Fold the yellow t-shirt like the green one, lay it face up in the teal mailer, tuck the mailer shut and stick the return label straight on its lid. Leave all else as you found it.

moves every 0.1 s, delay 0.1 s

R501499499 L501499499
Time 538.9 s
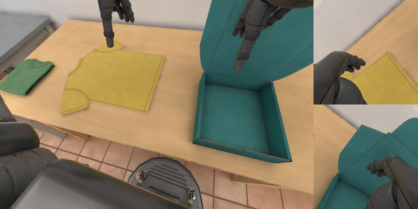C561 R543543306500600500532500595096t515488623i521606624m504606625r487607622l472604602e607507252 L474542329500600500469500405096t515512623i521394624m504394625r487393622l472396602e394525300 E518551

B499503500
B498510501
B496520503
L496499499 B493531504
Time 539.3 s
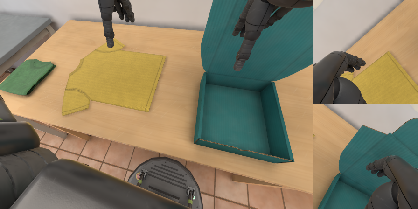C560 R543543306499600500532500595096t515488623i521606624m504606625r487607622l472604602e606507252 L474542329499600500469500405096t515512623i521394624m504394625r487393622l472396602e393525300 E518551

B491541505
R495498499 B489549506
L498499499 B488555507
B486560508
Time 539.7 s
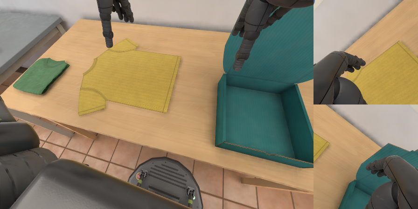C561 R543543306500600500532500595096t515488623i521606624m504606625r487607622l472604602e607507252 L474542329500600500469500405096t515512623i521394624m504394625r487393622l472396602e393525300 E518551

B486562508
B486565508
B486565508
B486562508
